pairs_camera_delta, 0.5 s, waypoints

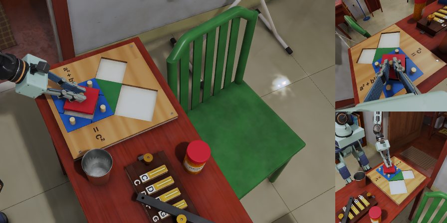R -265 -53 1141, 66 27 70, 15 87 -47, 14. Camera 1057, 11 -49 -86

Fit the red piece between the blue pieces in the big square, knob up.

position x=-2 y=+9 z=+11 rotation rx=+0.1 ry=+0.0 rz=+0.4 grip=-14
